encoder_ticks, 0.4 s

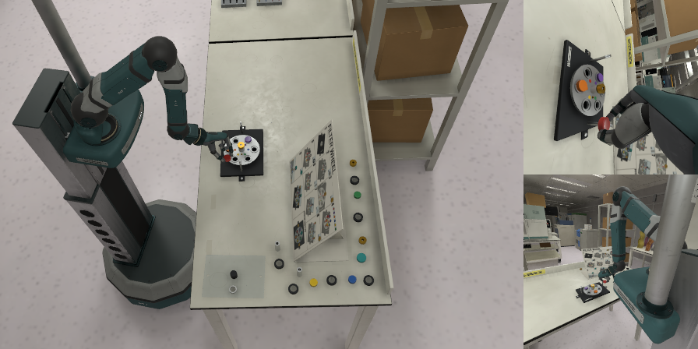R joints -17 47 142 -56 -46, 448 107 1000, 41 -32 -85, 61 79 0, 11, tips 15 29 124, 15 65 125, 6 45 63. Torso joints 854. Base. Camera 876 -862 2565, -15 50 -85, 98 20 -6
1851,2582,3665,1408,1530,11,15,29,124,15,65,125,6,45,63,854,0,0,2048

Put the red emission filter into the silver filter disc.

1710,2593,3595,1469,1536,0,16,38,121,17,55,122,6,45,63,854,0,0,2048
